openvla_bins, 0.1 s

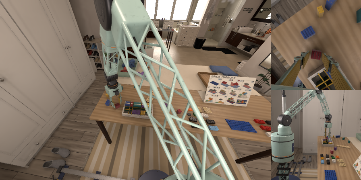R -188 140 929, 0 74 67, 76 -44 48, 60. Base. Camera 783, 0 -74 -67

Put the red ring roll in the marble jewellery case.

128 128 128 128 128 128 29 128 128 128
